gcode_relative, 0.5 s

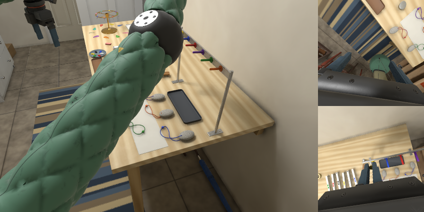R 1055 6 417, 35 -24 -90, -57 -82 0, 10. L 642 382 318, 0 0 -100, 0 -100 0, 110. Camera 246 -478 688, 60 44 -66, 59 -81 0

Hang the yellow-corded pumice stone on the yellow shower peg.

T1 G91 G1 X0.6 Y-1.9 Z-79.3 A0.0 B0.0 C0.0 S0.1
T2 G91 G1 X0.2 Y-0.2 Z0.0
